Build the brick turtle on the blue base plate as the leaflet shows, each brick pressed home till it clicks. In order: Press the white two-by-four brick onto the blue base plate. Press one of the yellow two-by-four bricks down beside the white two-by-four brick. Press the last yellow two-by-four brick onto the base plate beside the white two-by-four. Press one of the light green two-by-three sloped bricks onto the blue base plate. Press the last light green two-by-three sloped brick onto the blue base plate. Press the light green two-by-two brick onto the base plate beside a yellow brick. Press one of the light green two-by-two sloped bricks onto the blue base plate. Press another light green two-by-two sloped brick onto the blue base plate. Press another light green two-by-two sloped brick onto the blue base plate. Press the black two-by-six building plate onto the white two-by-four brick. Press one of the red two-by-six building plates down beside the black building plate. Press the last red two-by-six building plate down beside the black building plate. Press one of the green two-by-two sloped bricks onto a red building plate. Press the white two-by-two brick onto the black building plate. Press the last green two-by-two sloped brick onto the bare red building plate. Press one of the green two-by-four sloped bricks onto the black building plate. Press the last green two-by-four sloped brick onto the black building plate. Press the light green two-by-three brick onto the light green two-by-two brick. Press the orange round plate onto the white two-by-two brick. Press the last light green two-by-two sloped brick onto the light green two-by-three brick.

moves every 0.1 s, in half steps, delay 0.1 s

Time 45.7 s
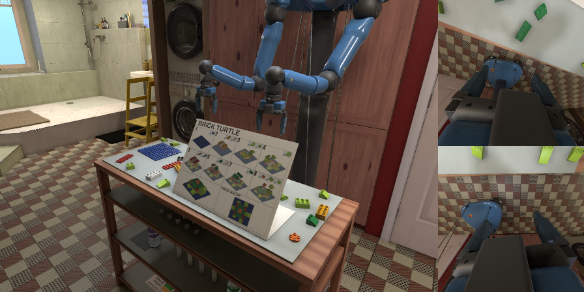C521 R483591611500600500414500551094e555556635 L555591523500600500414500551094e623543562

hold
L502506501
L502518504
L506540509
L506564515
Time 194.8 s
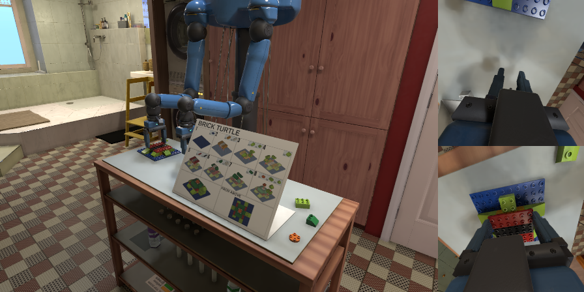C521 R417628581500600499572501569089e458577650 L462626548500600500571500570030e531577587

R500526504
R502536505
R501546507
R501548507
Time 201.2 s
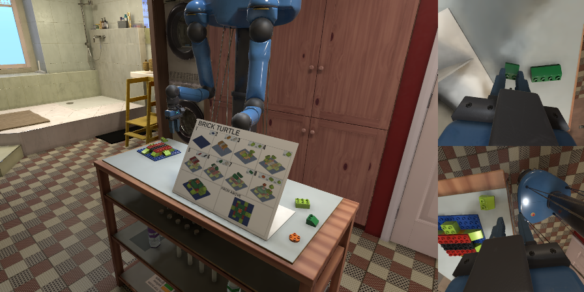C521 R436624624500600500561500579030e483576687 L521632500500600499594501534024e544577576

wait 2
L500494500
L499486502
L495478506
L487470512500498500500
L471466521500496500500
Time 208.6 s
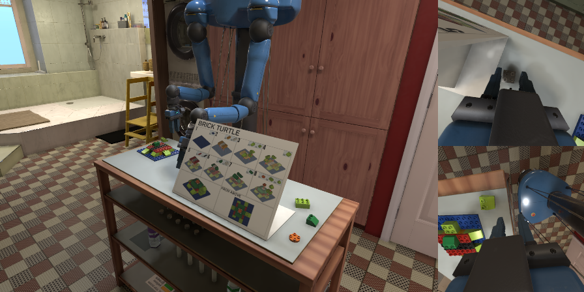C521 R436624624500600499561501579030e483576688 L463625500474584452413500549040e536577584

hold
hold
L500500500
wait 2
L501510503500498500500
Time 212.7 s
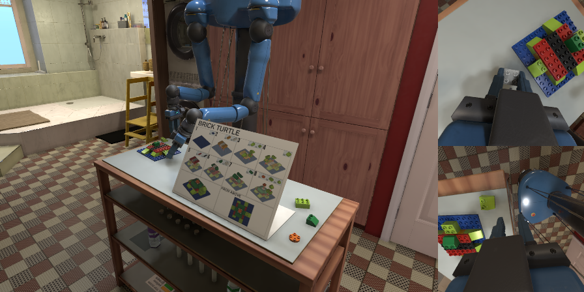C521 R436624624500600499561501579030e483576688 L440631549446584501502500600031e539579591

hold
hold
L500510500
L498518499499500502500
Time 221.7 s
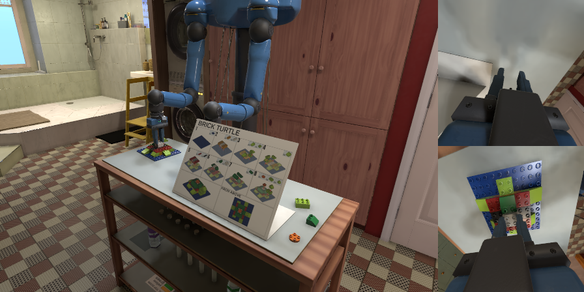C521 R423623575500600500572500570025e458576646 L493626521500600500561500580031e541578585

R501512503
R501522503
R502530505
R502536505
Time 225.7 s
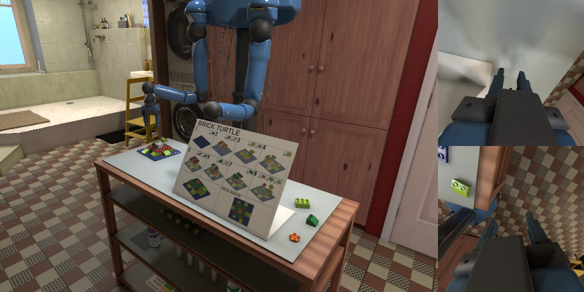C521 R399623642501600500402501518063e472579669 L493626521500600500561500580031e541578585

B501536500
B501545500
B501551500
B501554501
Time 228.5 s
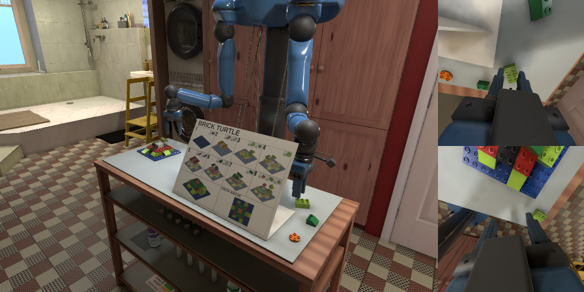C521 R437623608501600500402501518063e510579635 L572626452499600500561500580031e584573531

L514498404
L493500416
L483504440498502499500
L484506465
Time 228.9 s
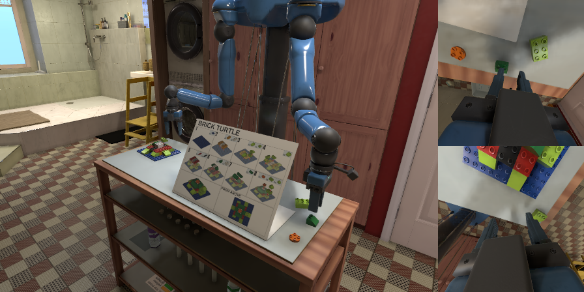C521 R437623608501600500402501518063e510579635 L577626431500600500561500580031e584563511

L492508485
L497506496
hold
hold
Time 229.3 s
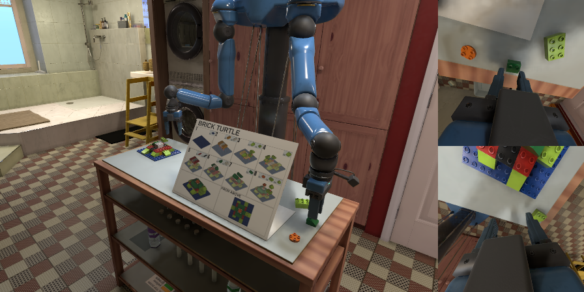C521 R437623608501600500402501518063e510579635 L575628427500600500561500579031e583559506

hold
hold
hold
L498500504
L499504506500498500500
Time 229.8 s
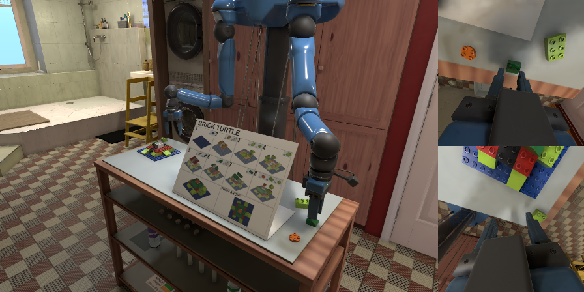C521 R437623608501600500402501518063e510579635 L574628427500600499561501579031e583559506

L498508508
L496510507
L498514504
L499516502
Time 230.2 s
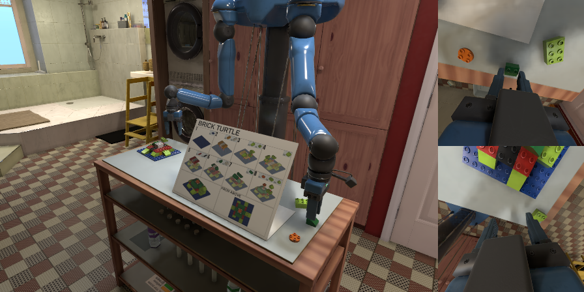C521 R437623608501600500402501518063e510579635 L574630428500600500561501580031e582560507

L500510500
L500506500
hold
hold
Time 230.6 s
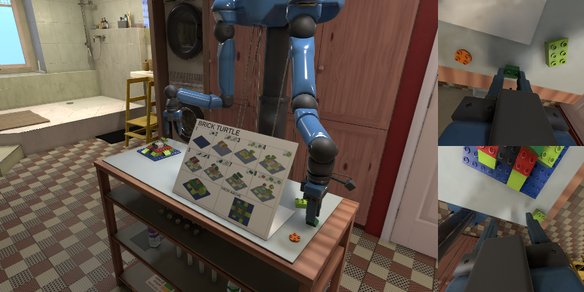C521 R437623608501600500402501518063e510579635 L574632428500600500561500580031e582559507

L502500501500500500483
hold
L500500500
hold
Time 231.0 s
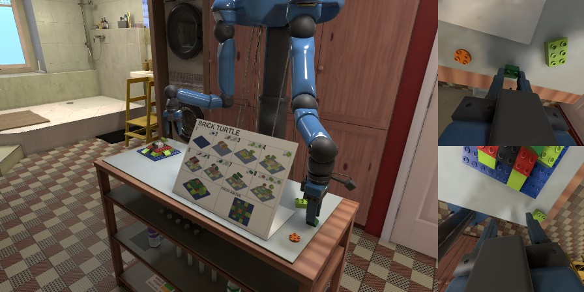C521 R437623608501600500402501518063e510579635 L574632428500600500561500580031e582560507

hold
hold
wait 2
L500494500
L502486501
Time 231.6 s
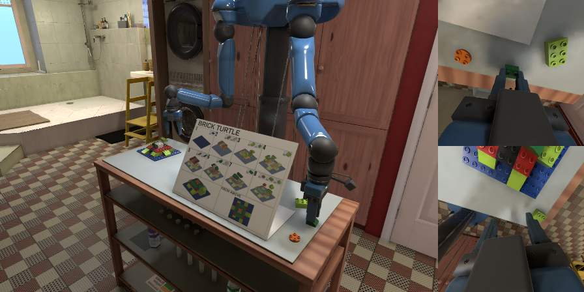C521 R437623608501600500402501518063e510579635 L574632428500600500561500580024e582560507

L504476506
L505470516
L508466533
L511468550
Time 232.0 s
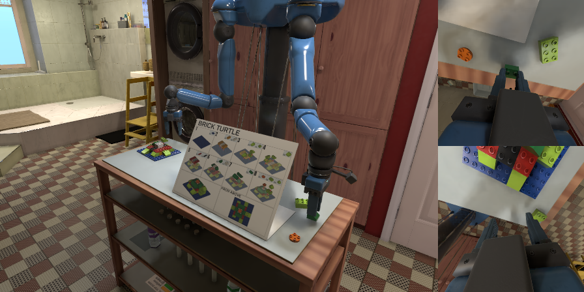C521 R437623608501600500402501518063e510579635 L575626431500600499561501580024e583562510

L501472565500502500500
L485478580502504501500
L462486589
L443492592501502498500
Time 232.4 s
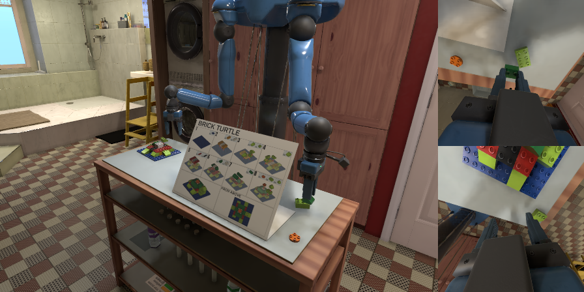C521 R437623608501600500402501518063e510579635 L573621446499600499562501579024e584570523

L423496591501504498500
L407496588502504501500
L397494585
L395494584502502501500
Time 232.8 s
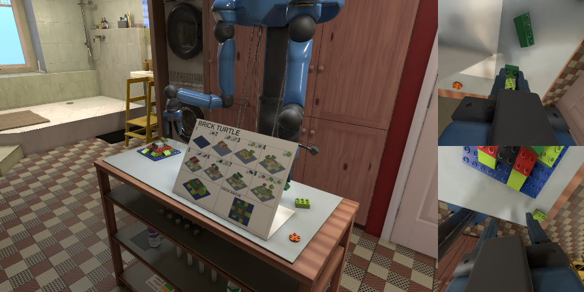C521 R437623608501600500402501518063e510579635 L556619465500600499563501577024e581576539

L395496584502504501500
L395494584
L395494584502504501500
L395494584
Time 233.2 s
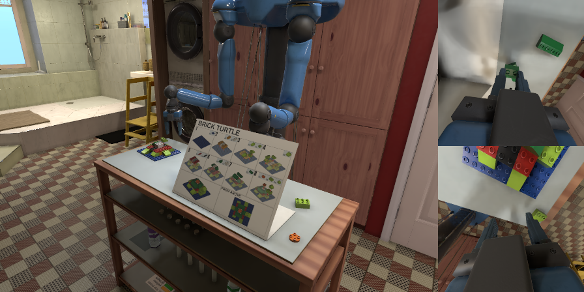C521 R437623608501600500402501518063e510579635 L533618484500600499565500576024e578577547

L395494584501502503500
L394494583499504502500
L393494585
L393494585502502501500
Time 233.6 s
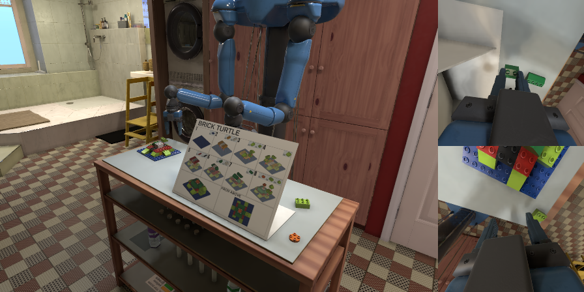C521 R437623608501600500402501518063e510579635 L513617500500600499567501574024e573577550

L394494583502502501500
L394494583502504501500
L394494586
L394492586501502503500
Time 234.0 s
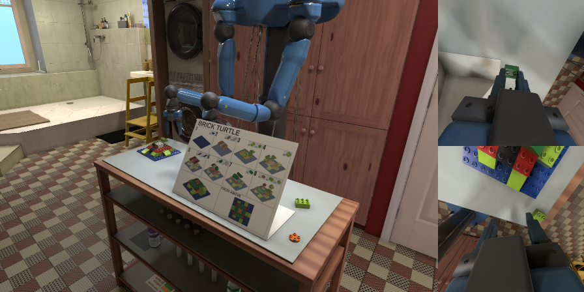C521 R437623608501600500402501518063e510579635 L487616521501600499569500573024e561574551

L394492586501504503500
L394492583
L400494580500502500500
L410494573500502500500
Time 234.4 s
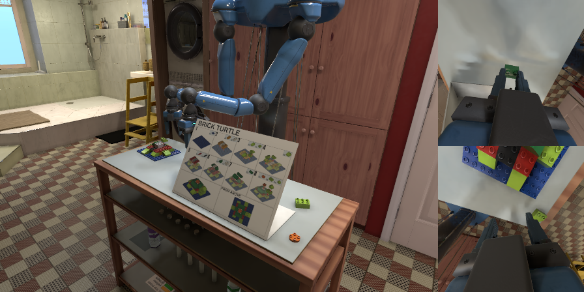C521 R437623608501600500402501518063e510579635 L465614539500600500570500571024e545568554

L426494559
L441494547501502503500
L462496532
L478496518
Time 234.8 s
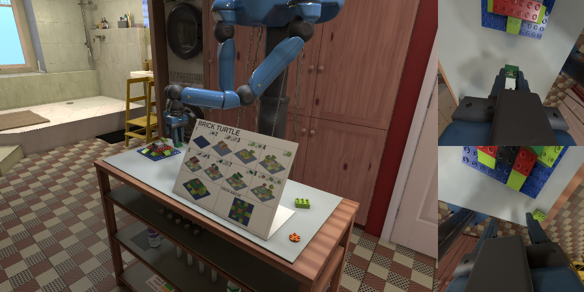C521 R437623608501600500402501518063e510579635 L451613550500600499571500570024e531559558

L489498508
hold
hold
hold
B500497500
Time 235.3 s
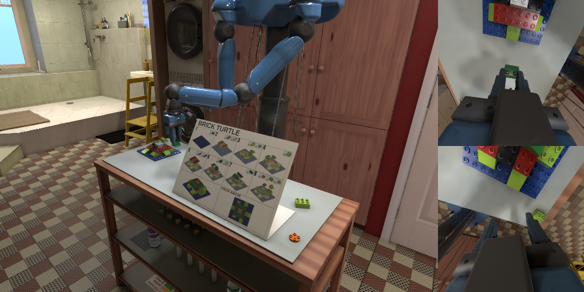C521 R437623608501600500402501518063e510579635 L448613552499600500571501570024e528557559

B500487500
B500475500
B500464500
B500459500
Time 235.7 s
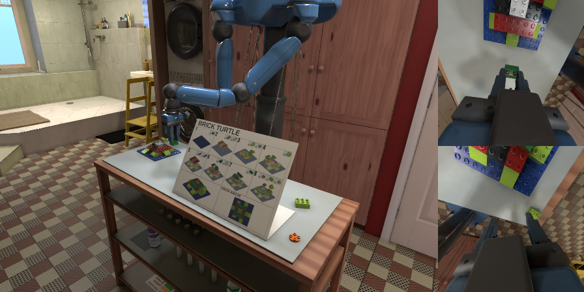C521 R433622612500600501402500518063e506579639 L444613556499600500571501570024e524557562

B500458499
B500463499
B500473500
B500486501
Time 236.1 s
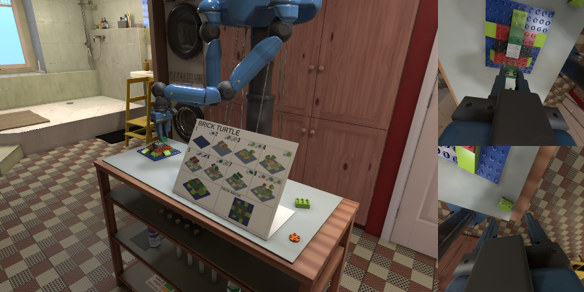C521 R417623626501600500402501518063e493579650 L428613570500600499571501570024e510557574

hold
hold
hold
hold
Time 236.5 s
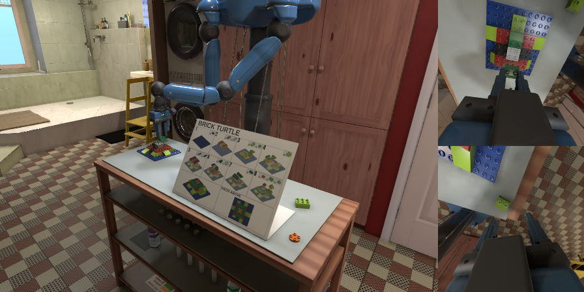C521 R417623626501600500402501518063e490579653 L428613570499600500571501570024e508557576

hold
hold
hold
hold
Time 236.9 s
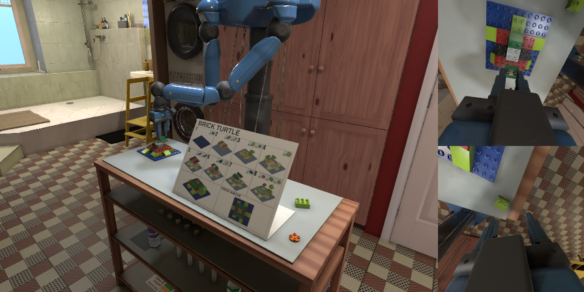C521 R417623626501600500402501518063e490579653 L428613570500600500571501570024e508557576

hold
hold
L500502500
L499504502
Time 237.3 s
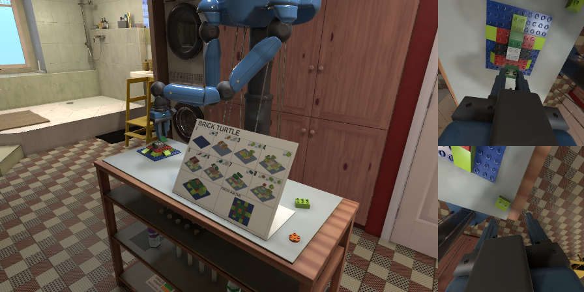C521 R417623626501600500402501518063e490579653 L428613570499600500571501570024e508557576

L501508503
L502510501
L502510501
L500508500
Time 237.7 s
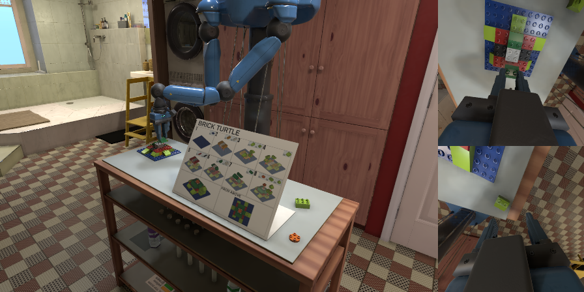C521 R417623626501600500402501518063e490579653 L428615570500600500571500570024e508557576

L502506501
L500504500
L500504500
hold
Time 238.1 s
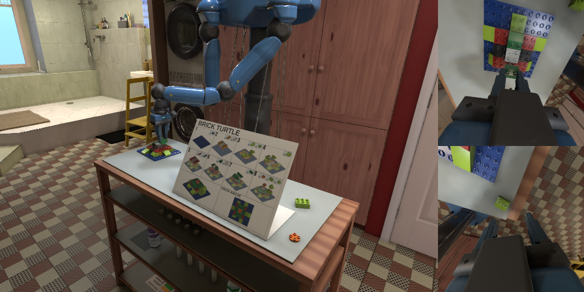C521 R417623626501600500402501518063e490579653 L428616570500600500571501570024e508557576

hold
hold
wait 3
L500508500
L499516497500502500500
